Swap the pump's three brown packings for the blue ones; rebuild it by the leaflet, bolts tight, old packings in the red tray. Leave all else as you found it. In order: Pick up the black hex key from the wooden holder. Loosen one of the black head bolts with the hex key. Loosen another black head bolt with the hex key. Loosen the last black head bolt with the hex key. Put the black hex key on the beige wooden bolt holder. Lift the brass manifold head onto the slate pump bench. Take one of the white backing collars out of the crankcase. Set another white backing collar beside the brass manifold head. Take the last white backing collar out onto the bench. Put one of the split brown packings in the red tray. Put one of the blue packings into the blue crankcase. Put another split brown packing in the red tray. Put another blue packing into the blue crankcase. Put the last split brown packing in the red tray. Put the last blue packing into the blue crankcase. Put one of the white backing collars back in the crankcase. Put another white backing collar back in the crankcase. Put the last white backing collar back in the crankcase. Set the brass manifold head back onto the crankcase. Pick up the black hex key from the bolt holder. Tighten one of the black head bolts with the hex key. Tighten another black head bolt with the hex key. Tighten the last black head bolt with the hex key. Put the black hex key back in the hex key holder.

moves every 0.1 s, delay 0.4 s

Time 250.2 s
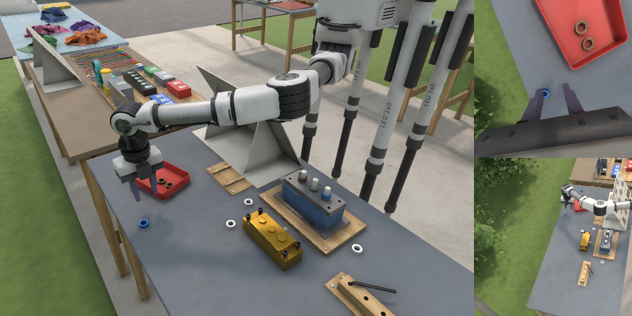C536 R438647403500600500581499559038e527575408

R499509500
hold
hold
hold
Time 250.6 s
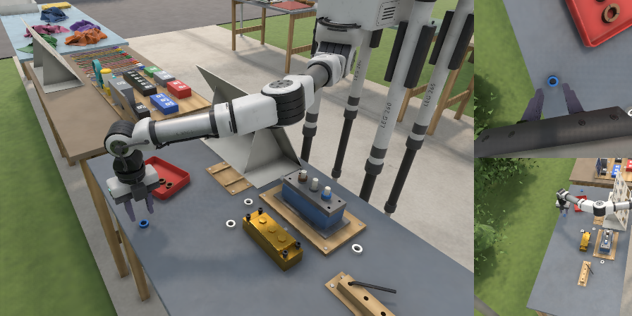C536 R437653393500600500581500559038e525579410

hold
R499507502
R499514504
R499519504
R500516501
R500510500
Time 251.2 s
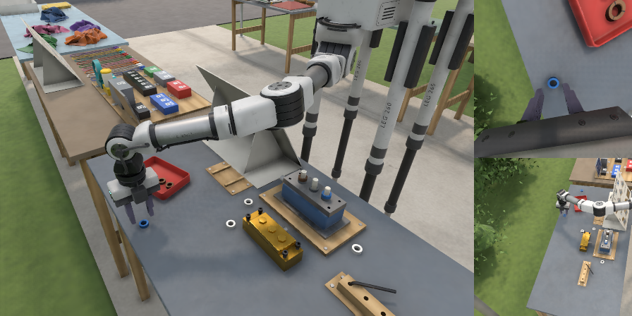C536 R437654393500600500581500559038e524580410

hold
hold
R500500500500500500480
hold
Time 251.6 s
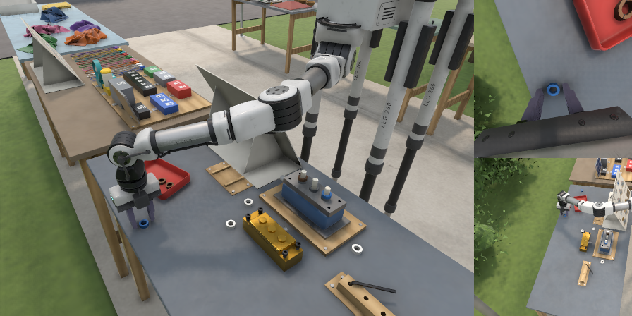C536 R437660394500600500581500559038e523583411

hold
hold
hold
hold
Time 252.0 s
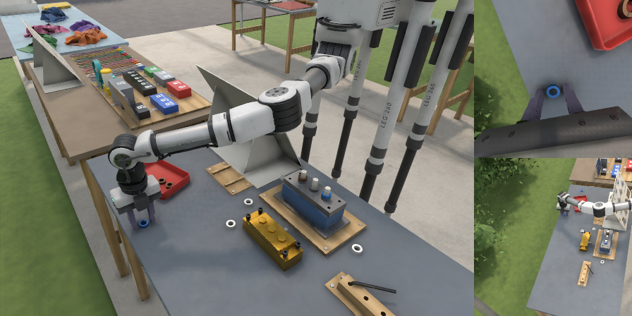C536 R437661394500600500581500559036e523584411

R500500500500500500493
R500500500500500500504
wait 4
R501492500
R504484500
R514475501
R527473503
R542470504
R553470505501500500500
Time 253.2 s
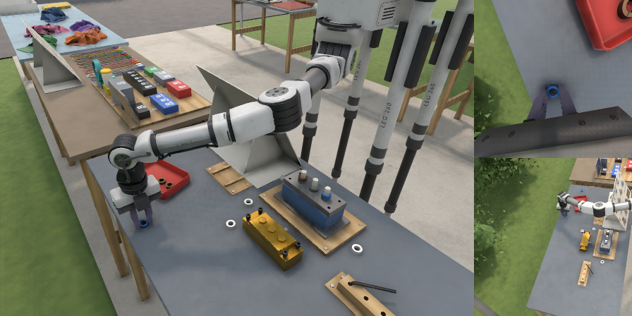C536 R437661394500600500581500559024e523584411

R560472506e561480479
R562474507e562483484
R562476507e563483489
R563478506e563482494
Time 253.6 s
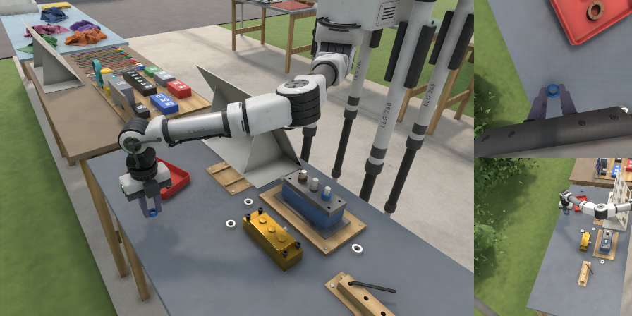C536 R446650395500600499581501559024e535576404

R564479507
R564480507
R564481507
R564483507
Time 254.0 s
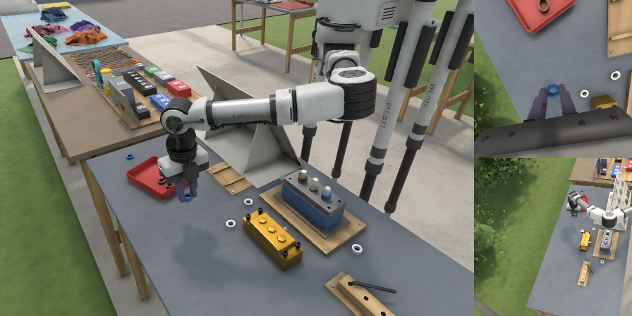C536 R471639398499600499581501559024e560568397

R565484507
R565485507
R566487507
R566489507
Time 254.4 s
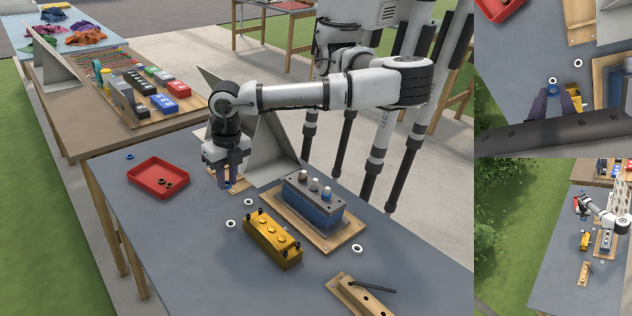C536 R496631400499600500581501559024e586561398

R564492507
R560497506
R548504505
R534509503
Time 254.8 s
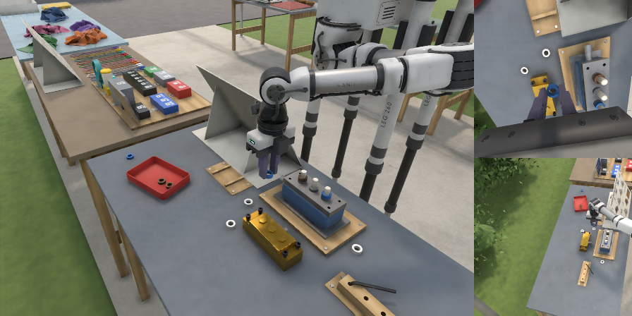C536 R522625403499600500581501559024e612557407

R518513502
R507514501
R501510500
hold
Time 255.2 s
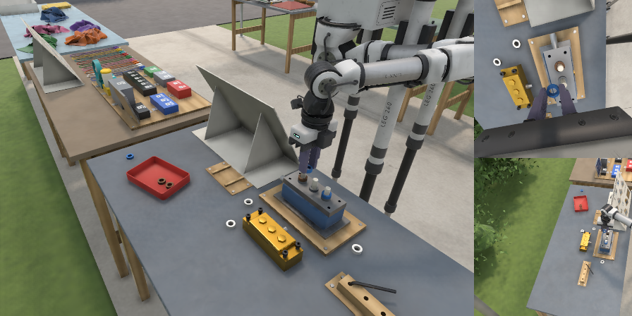C536 R546623406499600500581501559024e634557423

hold
hold
hold
R501505500
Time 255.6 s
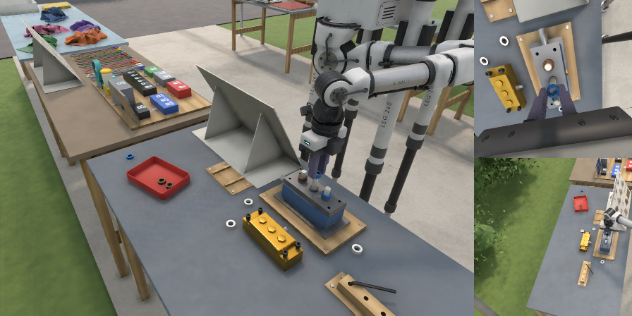C536 R550628407500600500581500559024e638559426

R501511500
R500515500
R499516500
R500518500
R500517499
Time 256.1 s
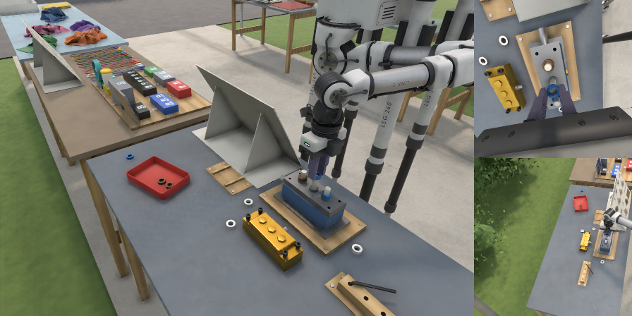C536 R551630407500600500581500559024e638560426

R500511499
hold
hold
R500500500
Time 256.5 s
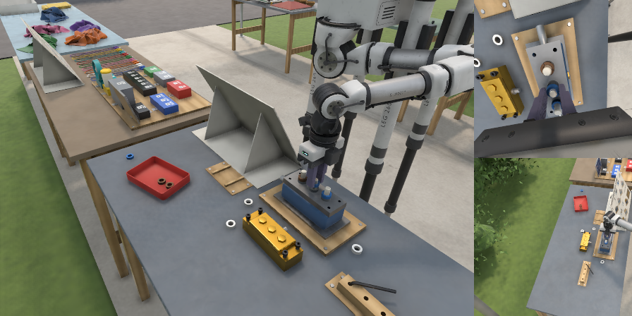C536 R550636407500600500581500559024e638563425

hold
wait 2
R500500500500500500514
hold
hold
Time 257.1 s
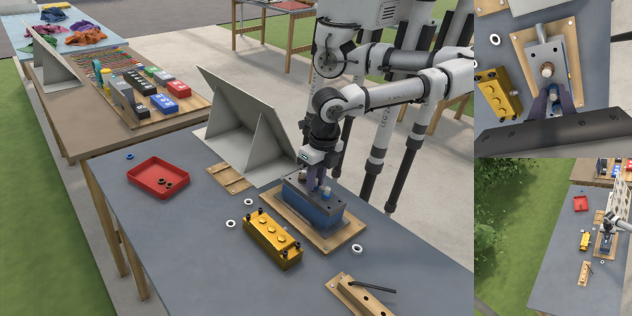C536 R550638407500600500581500559024e637564424

hold
hold
hold
hold
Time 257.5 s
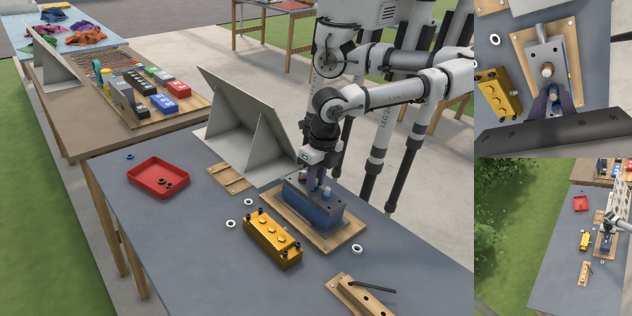C536 R550638407500600500581500559024e637564424

hold
R500493499
R501485499
R501479500
R499479503
R493483510
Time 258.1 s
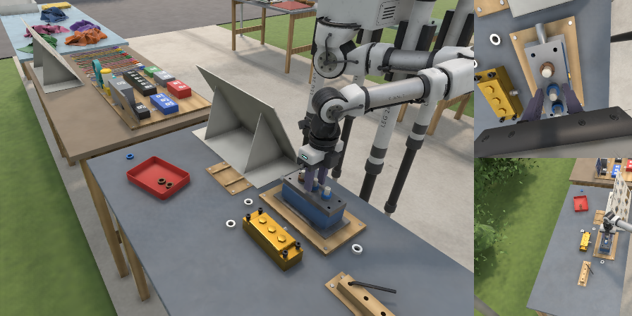C536 R550638407500600500581500559038e637564424

R488490517
R486500520
R487508518
R491516511
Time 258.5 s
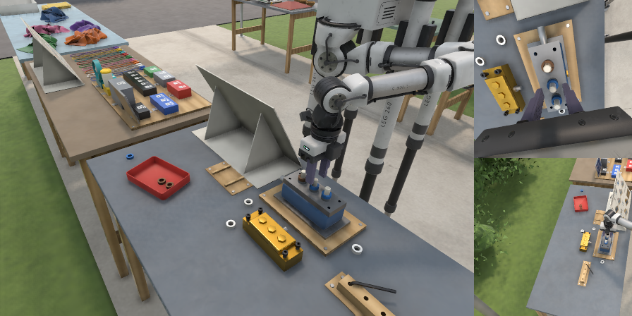C536 R550631407500600500581500559038e638560426

R496520504
R500520501
R500517500
R500510500
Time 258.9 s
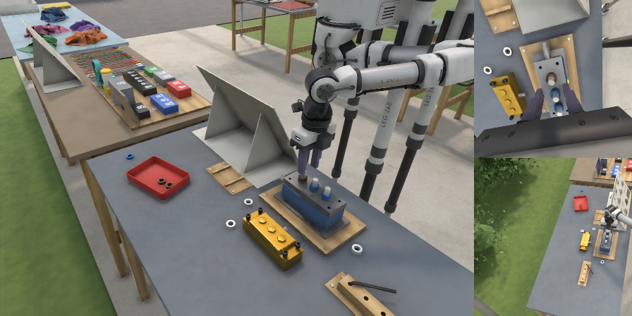C536 R545630414500600500581500559038e634559423

hold
hold
R500500500500500500480
R500500500
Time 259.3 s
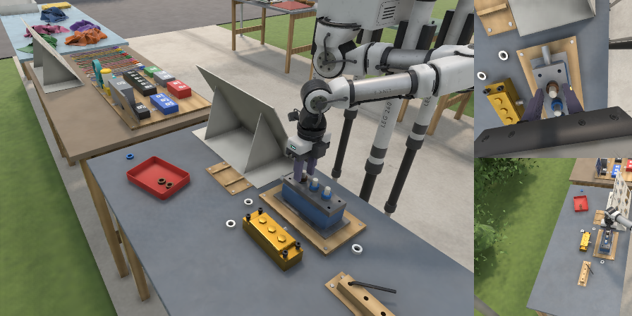C536 R544637415500600500581500559038e633562420

hold
hold
hold
hold
hold
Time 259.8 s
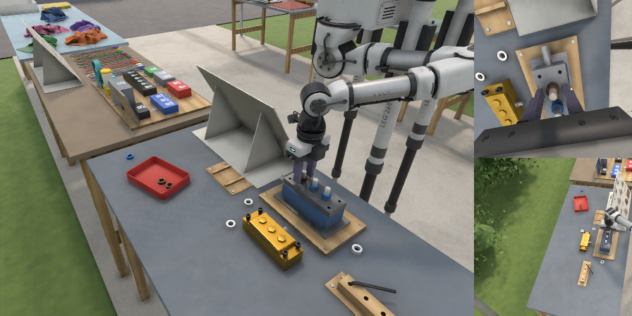C536 R544638415500600500581500559038e633563420

R500500500500500500493
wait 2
R500491500
R500482500
R500473499
R498468498
R490462496
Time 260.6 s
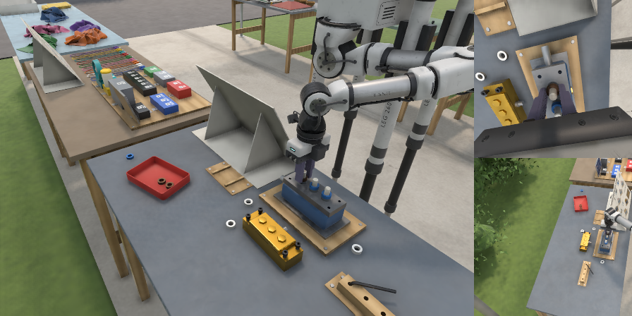C536 R544638415500600500581500559024e633563420

R480460495
R466466496
R454475500
R443487505
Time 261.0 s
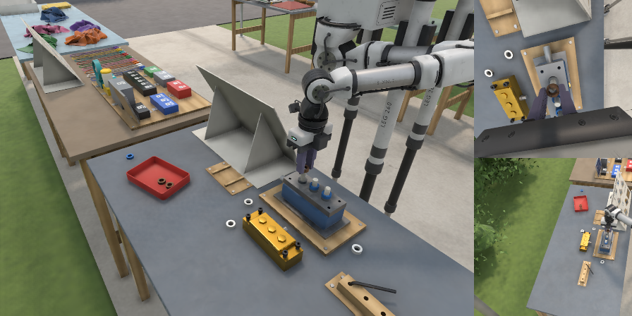C536 R544628415500600500581500559024e633558422

R437497508
R435506511
R436512512
R437517513
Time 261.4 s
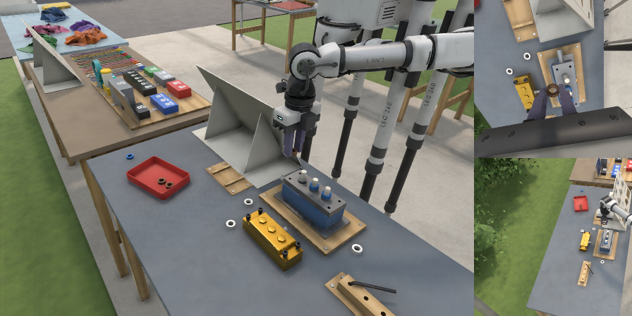C536 R532615413500600500581500559024e622550415

R438520514
R439523514
R440525515
R441527515
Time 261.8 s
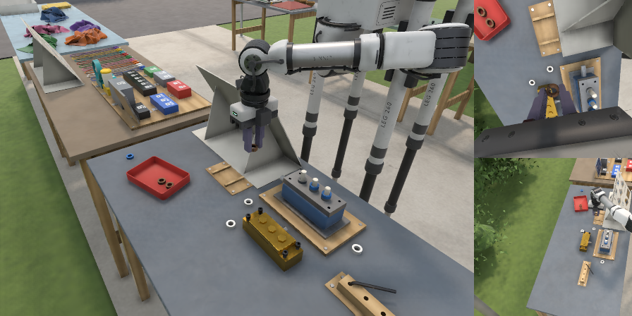C536 R506616417501600500581499559024e595548404

R442528516
R443530517
R444532517
R446535518
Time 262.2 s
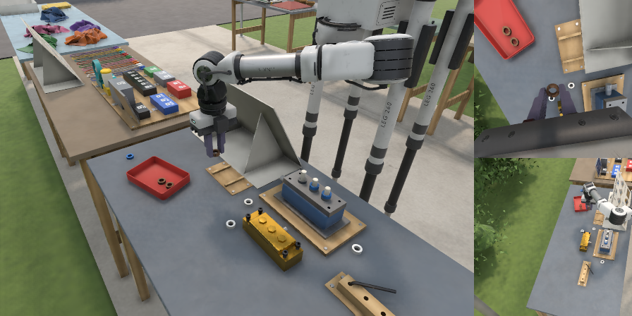C536 R482624423501600501581499559024e567552400

R448536519
R451538520
R456538520
R469535518
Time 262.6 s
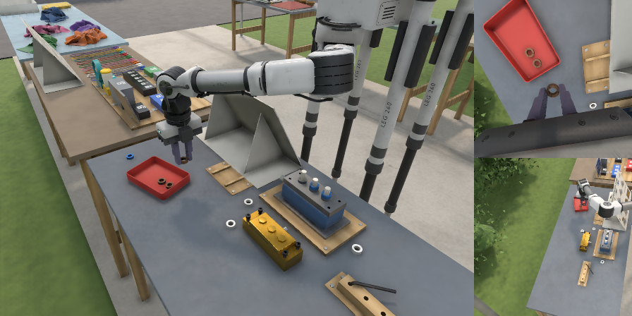C536 R458636430501600501581499559024e542560403

R481529516
R492522509
R497515504500500501514
R500508501
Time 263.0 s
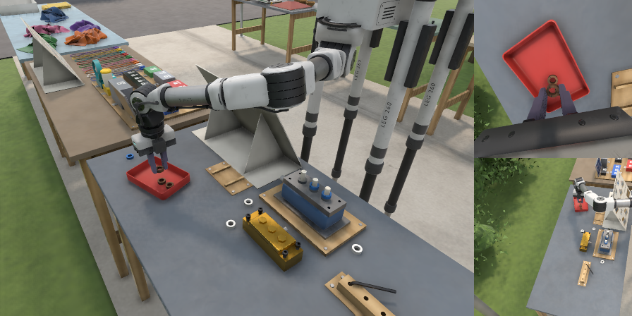C536 R438650438501600501581499559024e522571412

hold
hold
R500500499
hold
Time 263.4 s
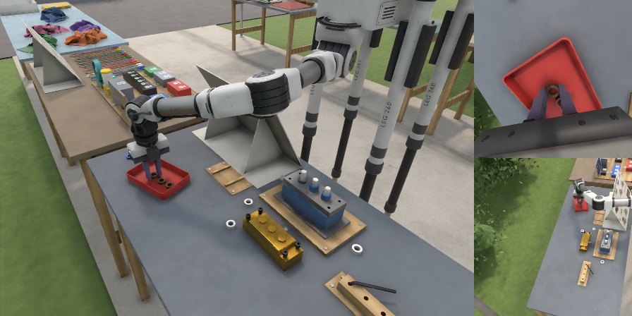C536 R433660442500600500581500559024e516577416

hold
hold
Re497493503
Re495480505
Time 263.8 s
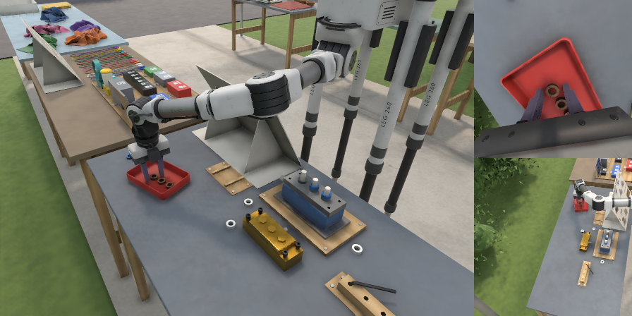C536 R433660442500600500581500559038e516577416

Re491467510
Re490464513
Re490467515
Re490470516
Re489472518
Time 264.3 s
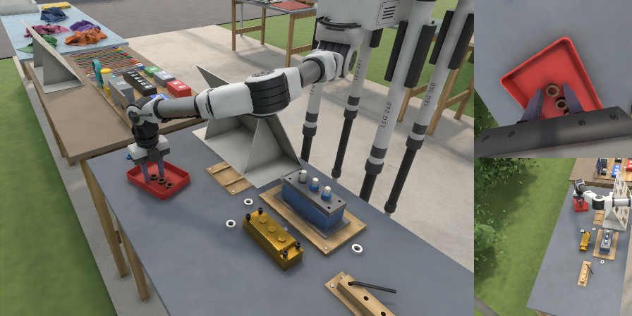C536 R433661442500600500581500559038e515574416

hold
hold
hold
hold
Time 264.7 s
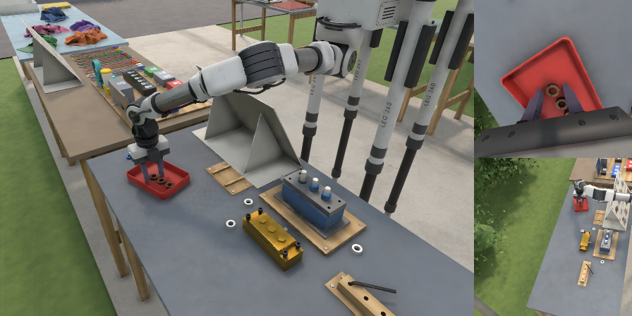C536 R433660442500600500581500559038e511561422

hold
R500491501
R498483503e504497497
R489475510e501504498
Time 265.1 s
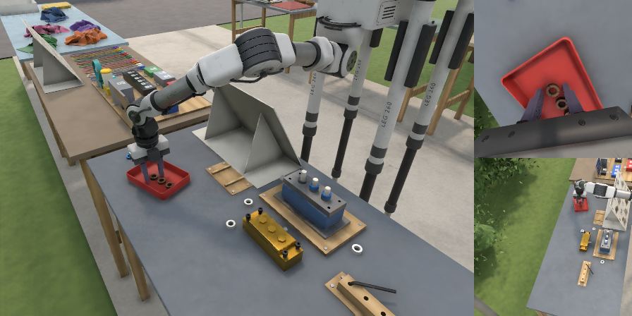C536 R433660442500600500581500559038e510556425

R480475520e490508507
R467477533e477506523
R459482543499500500500e467509536
R454490547e462516545
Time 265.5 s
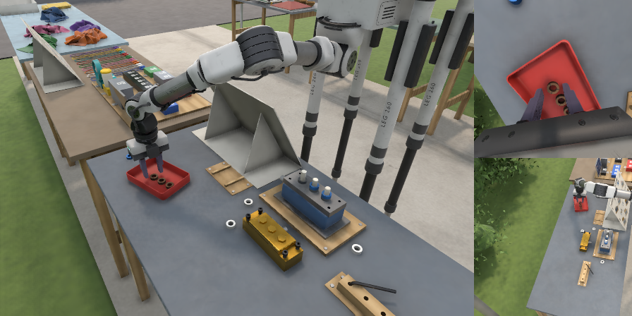C536 R433656443500600500581500558038e511555425

R456498545
R464507536
R475514526
R486518513
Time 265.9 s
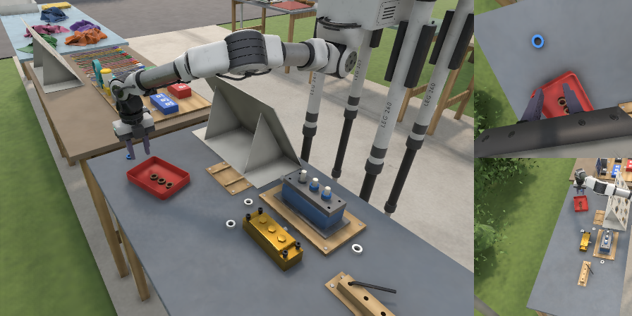C536 R419647457500600500581500559038e503558432

R494517504
R499511499
hold
hold
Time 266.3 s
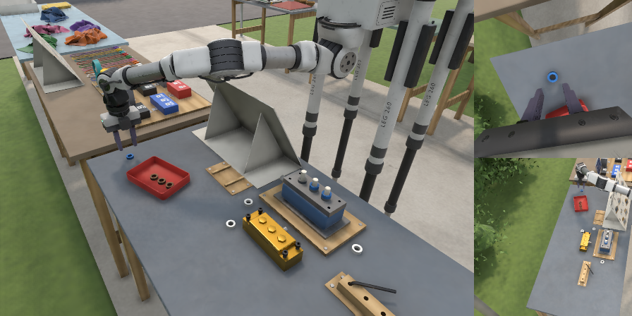C536 R406650470500600500581500559038e491567449

hold
hold
R500507503
R500514505
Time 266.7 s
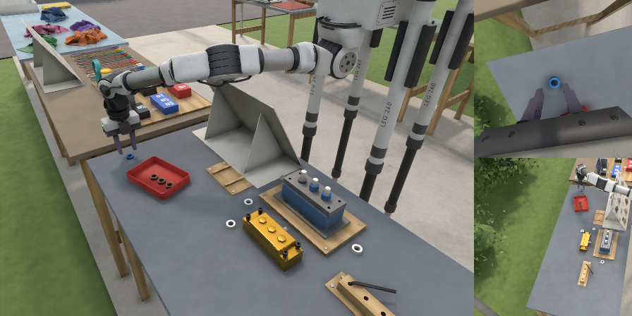C536 R405654470500600499581501559038e490571451

R501519505
R500516502
R500510501
R500504500
hold
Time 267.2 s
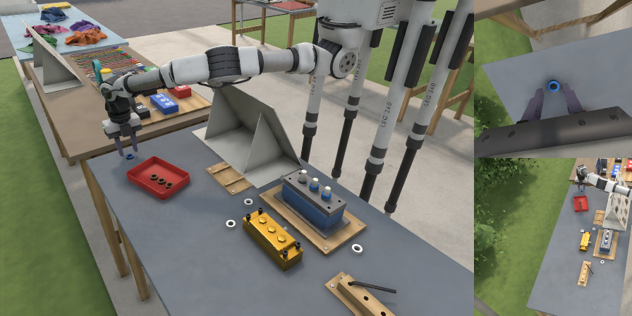C536 R405658472500600499581500559038e489572452

R500500499500500500480
hold
hold
hold
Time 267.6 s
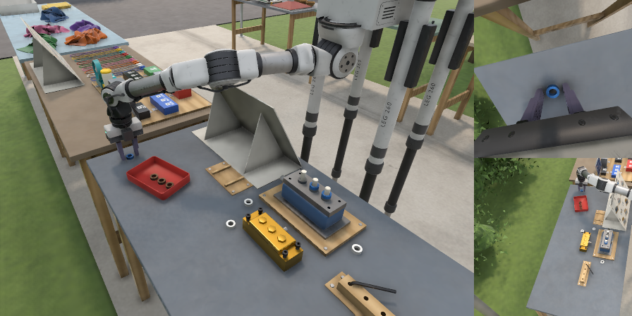C536 R405661472500600499581501559038e489575452

hold
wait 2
R500500500500500500493
R500500500500500500504
hold
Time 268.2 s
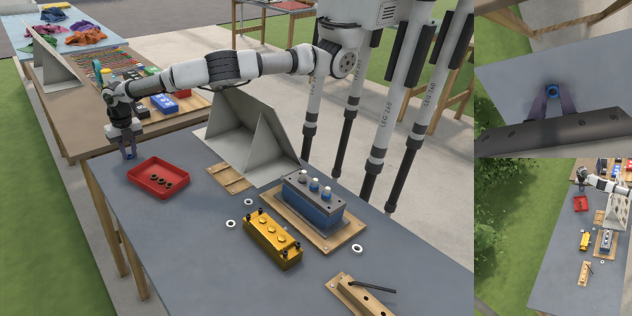C536 R405661472500600499581501559024e489575452

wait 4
R501491500
R504481499
R514470494
R527466489
R539463483
R548463480e536453460
R554464478e542461457
R557467477e547475454
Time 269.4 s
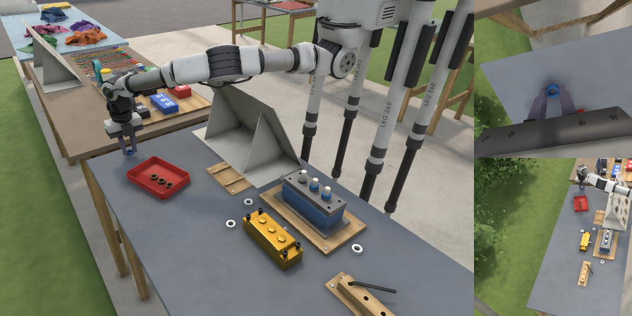C536 R407655471499600499581501559024e491569449

R558470476501500498500e552493450
R558471476e554502452
R558472475e556500459
R559473475e557500465
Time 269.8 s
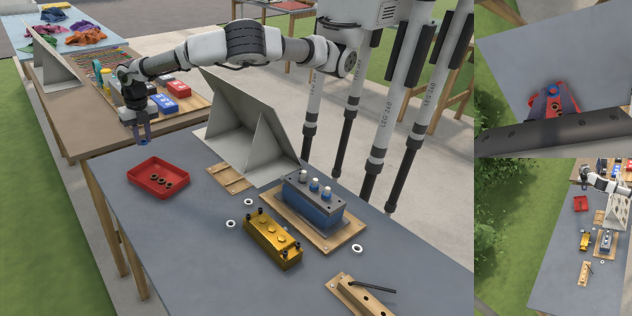C536 R425640464499600499581502559024e505552432

R560475475e560501469
R560477475e562499474
R560478475e564506477
R561479475e566505483
